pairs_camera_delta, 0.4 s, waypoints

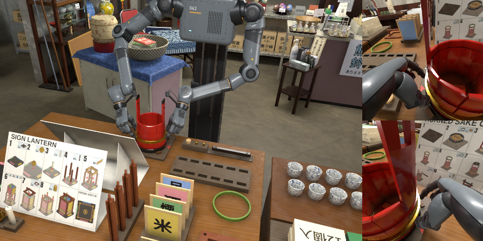R -239 59 1543, 48 76 44, -17 57 -80, 27, tips 13 17 123, 26 77 124, 6 44 67, -13 42 60. L -67 61 1549, -50 75 43, -17 -58 80, 26, tips 14 -20 123, 27 -80 125, 6 -44 67, -13 -42 60. Base. Camera 938, 4 -86 -51

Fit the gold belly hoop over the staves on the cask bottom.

R: position x=+3 y=+2 z=+1 rotation rx=-0.1 ry=+0.1 rz=-0.6 grip=-15 thumb thumb_x=+5 thumb_y=+1 thumb_z=+0 index index_x=+0 index_y=-2 index_z=+0 middle middle_x=+0 middle_y=+0 middle_z=+3 ring ring_x=+0 ring_y=-1 ring_z=+2 | L: position x=-2 y=-1 z=+1 rotation rx=+0.1 ry=+0.3 rz=+0.8 grip=-15 thumb thumb_x=+4 thumb_y=+0 thumb_z=+0 index index_x=+0 index_y=+4 index_z=+0 middle middle_x=+0 middle_y=+0 middle_z=+4 ring ring_x=+0 ring_y=+1 ring_z=+3 | base forward=+0 left=+0 turn_left=+0.0
